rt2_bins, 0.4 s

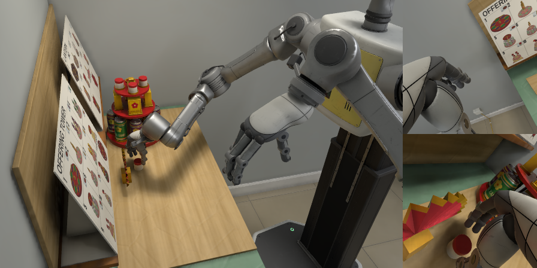R 642 -396 63, 0 -1 -100, 26 -97 1, 51, tips 13 17 134, 26 84 135, 6 84 135, -11 44 71. L 572 239 515, 0 0 -100, -100 0 0, 104, tips 9 10 133, 25 -112 135, 7 -113 135, -11 -113 131. Base. Camera 907 649 948, -37 -72 -59, -90 43 4

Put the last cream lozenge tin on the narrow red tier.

0 128 128 117 129 130 128 159 128 133 128 128 123 128 129 122 128 128 128 128 128 128 128 128 128 128 0 128 128 128 128 128 128 128 128 128 128 128 128 128 128 128
